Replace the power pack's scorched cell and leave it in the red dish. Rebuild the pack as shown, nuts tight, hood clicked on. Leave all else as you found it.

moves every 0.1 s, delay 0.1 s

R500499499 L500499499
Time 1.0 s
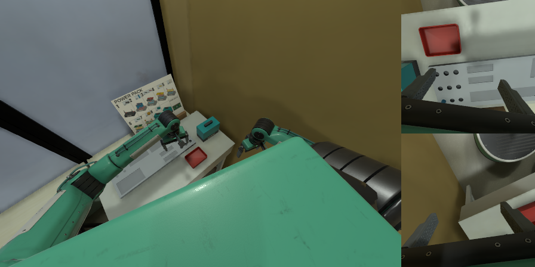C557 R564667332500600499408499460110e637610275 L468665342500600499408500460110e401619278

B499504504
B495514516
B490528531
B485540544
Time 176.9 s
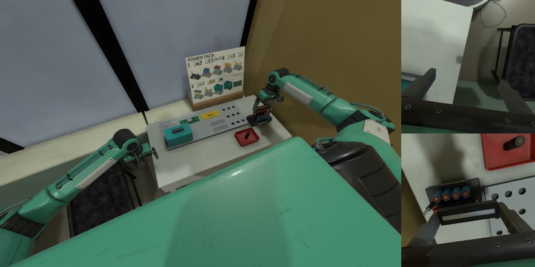C557 R602654401500600499405500468100e635586315 L430665318500600499408500460110e369615248

R511520499
R502513499
R499506499
R499504498
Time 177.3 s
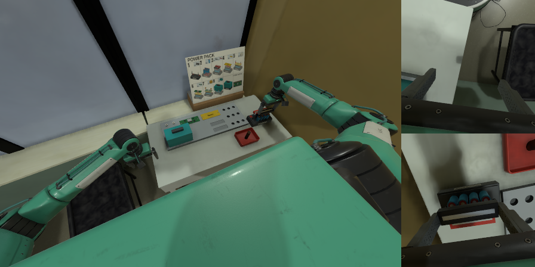C557 R606662402500600500405500468100e634589314 L430665318500600499408500460110e369615248

R500503498
hold
hold
hold
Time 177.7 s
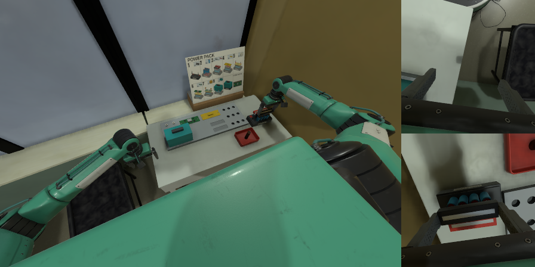C557 R607663402500600500405500468100e634589314 L430665318500600499408500460110e369615248

R498507498
R498516497
R499517497
R500511499
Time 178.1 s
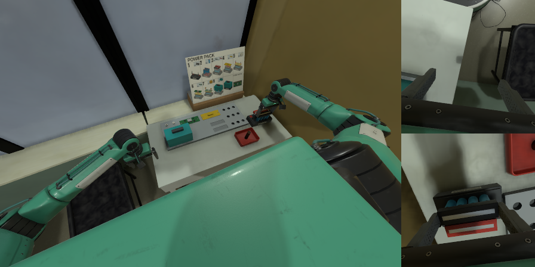C557 R606669401500600499405500468100e633592314 L430665318500600499408500460110e369615248

R500505499
hold
hold
R499500499501500501510
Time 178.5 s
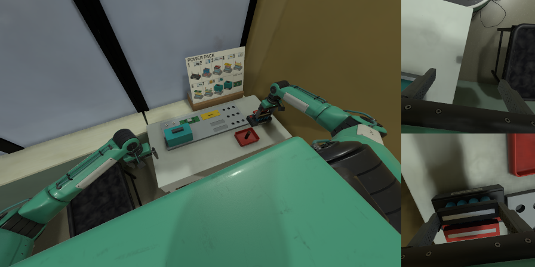C557 R606670401500600500405500468100e632593315 L430665318500600499408500460110e370615248

hold
R500499499500500500500
hold
R499496498
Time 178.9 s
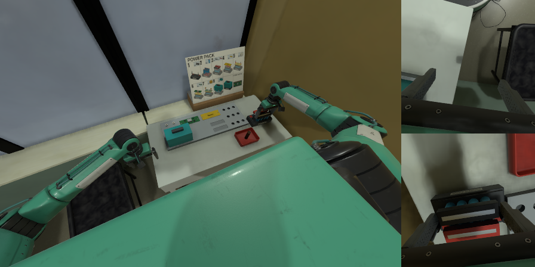C557 R606670401500600500405500468110e632593314 L430665318500600499408500460110e370615248

R499488498
R500479499
R499473499
R494472499
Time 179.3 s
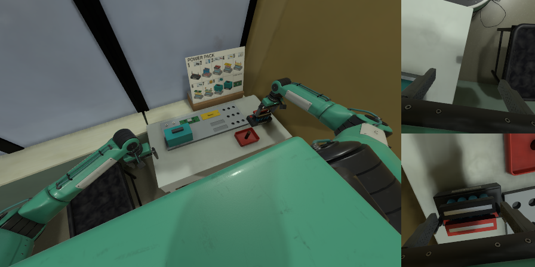C557 R606663401500600500405500468110e634589314 L430665318500600499408500460110e369615248

R480480501
R465488504
R452496506
R444501507500499500500
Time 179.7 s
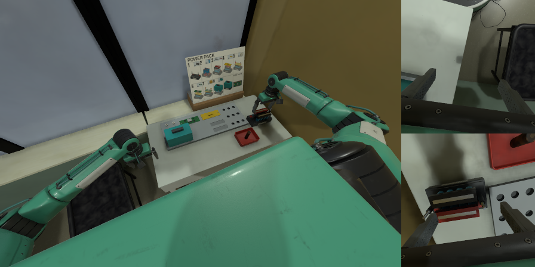C557 R592658403500600500405500468110e630592318 L430665318500600499408500460110e369615248

R440505508
R440506508500499500500
R440508507
R441509507500499500500
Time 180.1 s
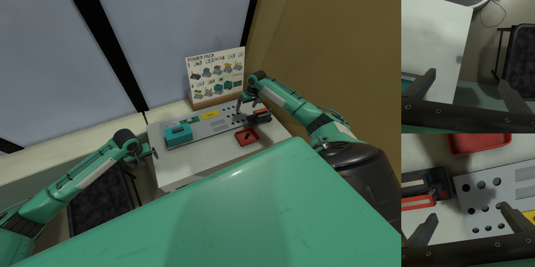C557 R564661408500600499406500467110e615603327 L430665318500600499408500460110e370615248

R441511507
R441511507501499500500
R441513507
R442514507500499500500
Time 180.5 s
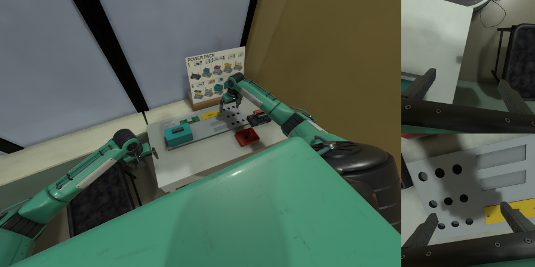C557 R542666411500600500406500466110e596611335 L430665318500600499408500460110e370615248

R445516506
R451516505
R464516504501499501500
R477513502
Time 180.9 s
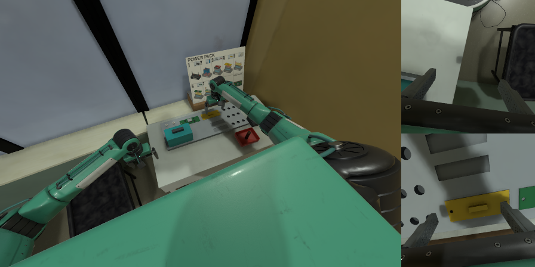C557 R520675414500600499407500464110e578614340 L430665318500600499408500460110e370615248

R490508500
hold
hold
hold
hold
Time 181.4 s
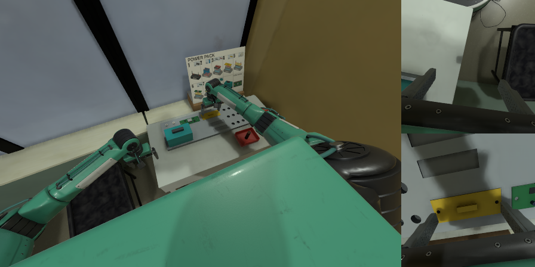C557 R518676414500600500407499464110e576615340 L430665318500600499408500460110e370615248

R500502500500500500460
R500505500500500500460
R500506500500500500460
R500506500500500500468
R500505500
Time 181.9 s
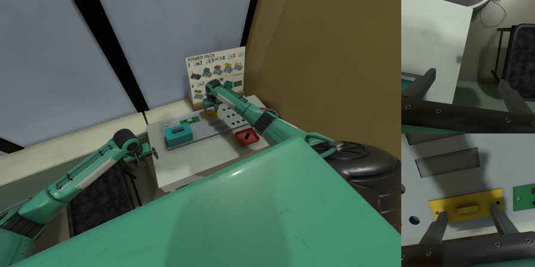C557 R518678415500600499407499464056e574615340 L430665318500600499408500460110e370615248

R501505499
R501506499
R500506500
R500503500
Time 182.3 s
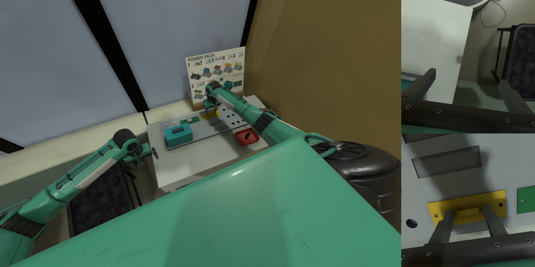C557 R519681415500600499407499464053e573616340 L430665318500600499408500460110e370615248

hold
hold
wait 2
R500499499500500499460
R500499499500500499460
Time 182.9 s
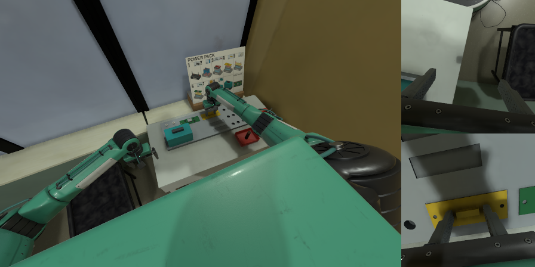C557 R519682415500600499407500464053e573616340 L430665318500600499408500460110e370615248

R500499499500500500460
R500499499500500501490
R501497499500500500490
R502488499500500500490e504495503
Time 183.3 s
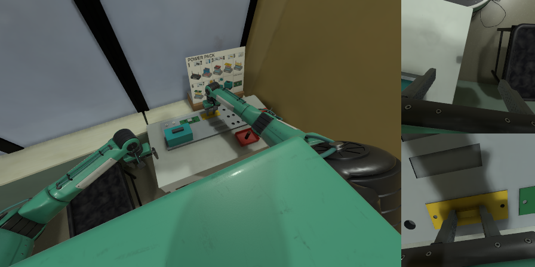C557 R519682415500600499407500464039e573616340 L430665318500600499408500460110e370615248

R507477499e511492504
R522467499
R537462499500500500500
R550464499500501500500
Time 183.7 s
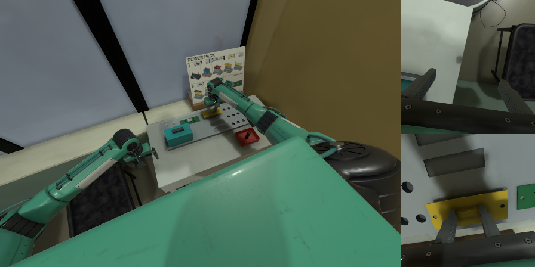C557 R528670415500600500407500464039e584612340 L430665318500600499408500460110e370615248

R558469499
R561475499500501500500
R562477500500501500500
R563480500
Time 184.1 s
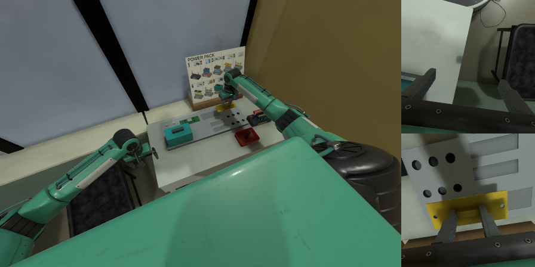C557 R550659415500600500406500465039e602606335 L430665318500600499408500460110e370615248

R563482500500501500500
R564485499
R564487499500502499500
R562490499e526480489
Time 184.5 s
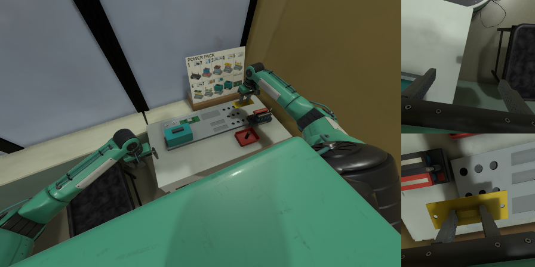C557 R581652415500600500405500467039e617598329 L430665318500600499408500460110e370615248

R558494499
R545500499500501500500
R530505499
R514507499
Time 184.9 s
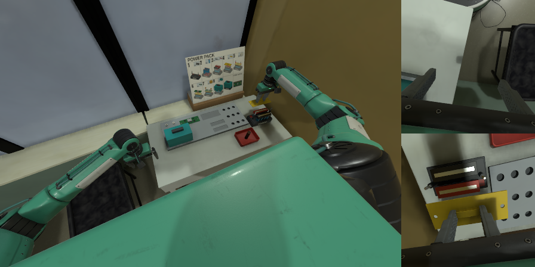C557 R599652416499600500405499469039e624592325 L430665318500600499408500460110e369615248

R504506499
R499505498
R499504498
hold
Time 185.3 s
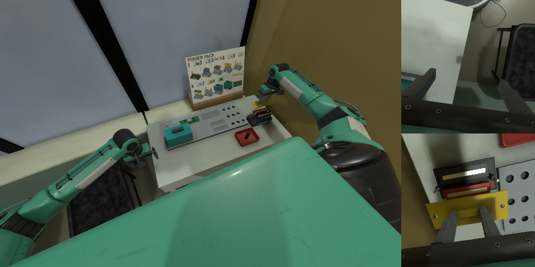C557 R602655415500600500405500469039e624593325 L430665318500600499408500460110e370615248

hold
hold
R502498491
R504498483
